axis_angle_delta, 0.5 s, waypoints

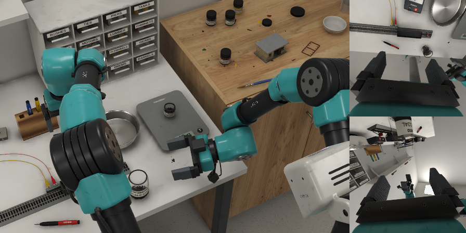R 589 -4 143, 25 95 -20, -97 26 1, 94. L 710 247 293, 0 0 -100, 0 -100 0, 94. Camera -318 391 1437, 61 -26 -75, -38 -92 1

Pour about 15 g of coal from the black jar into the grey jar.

done
